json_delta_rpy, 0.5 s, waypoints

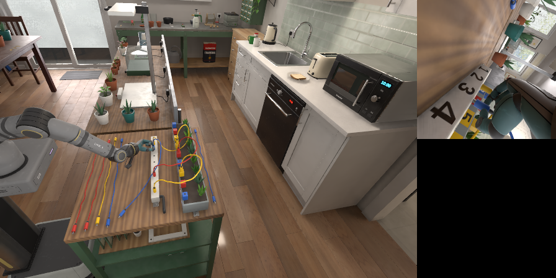R 657 98 860, 93 7 -35, -6 100 4, 2, tips 14 28 90, 15 47 92, 6 38 53. Base. Camera 696 -763 1595, 22 75 -63, 97 -24 6

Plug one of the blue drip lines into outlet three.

{"arm": {"position": {"x": 1.1, "y": -1.0, "z": -9.6}, "rotation": {"roll": -0.1, "pitch": 0.2, "yaw": -0.1}, "grip": 0.00, "thumb": {"thumb_x": 3.9, "thumb_y": 23.2, "thumb_z": -15.1}, "index": {"index_x": 5.0, "index_y": -21.9, "index_z": -17.0}, "middle": {"middle_x": 0.0, "middle_y": 0.0, "middle_z": -0.1}}, "base": {"forward": 0.0, "left": -0.2, "turn_left": 0.0}}
